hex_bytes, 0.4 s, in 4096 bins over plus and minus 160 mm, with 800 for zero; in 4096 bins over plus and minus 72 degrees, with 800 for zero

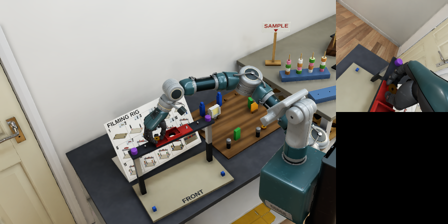R -154 1034 1076, 2 100 1, -89 2 -46, 16, tips 15 32 123, 23 60 125, 7 66 126, -10 40 63, -21 39 57. Base. Camera 2085, -7 64 77, 99 11 0

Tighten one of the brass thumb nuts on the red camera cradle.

8108078027F4812CD5FE68008008027FA7E67FC7F77E87F38017FF7CA7FC8017EC800800800
